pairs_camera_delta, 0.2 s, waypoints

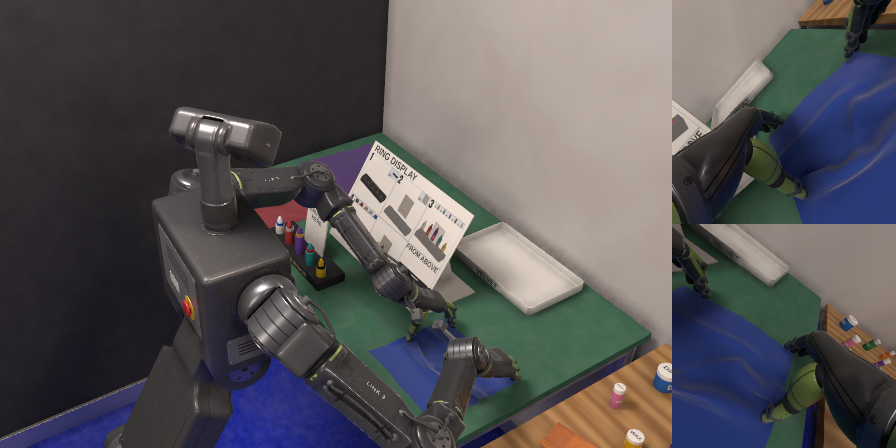R 338 355 1750, -1 73 69, 83 -38 41, 96, tips 15 -12 123, 21 105 124, 4 106 125, -13 107 122, -28 104 102. L 232 258 1885, 5 78 63, -92 28 -27, 96, tips 16 12 123, 21 -106 124, 4 -106 125, -13 -107 121, -28 -104 103. Base. Camera 1347, 1 -81 -59

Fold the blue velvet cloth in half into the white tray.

R: position x=-2 y=+0 z=-1 grip=-21 thumb thumb_x=+0 thumb_y=+18 thumb_z=+2 index index_x=+0 index_y=-12 index_z=+1 middle middle_x=+0 middle_y=-12 middle_z=+0 ring ring_x=+0 ring_y=-12 ring_z=+0 little little_x=+0 little_y=-9 little_z=+5 | L: position x=-3 y=+1 z=-1 rotation rx=+0.0 ry=-0.2 rz=-0.1 grip=-21 thumb thumb_x=-1 thumb_y=-17 thumb_z=+1 index index_x=+0 index_y=+16 index_z=+1 middle middle_x=+0 middle_y=+12 middle_z=+0 ring ring_x=+0 ring_y=+12 ring_z=+0 little little_x=+1 little_y=+9 little_z=+5 | base forward=+0 left=+0 turn_left=+0.0
